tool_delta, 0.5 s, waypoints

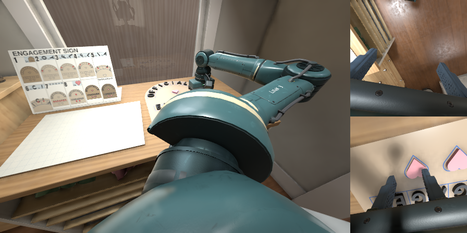R 124 333 514, 2 100 -1, -94 1 -33, 48. L -386 63 -143, 0 100 0, -31 0 -95, 110. Base. Head -72 40. Camera 1198, 0 64 76, 100 0 0

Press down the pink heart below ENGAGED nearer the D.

R500500480500500500540 L500499500 B500500500
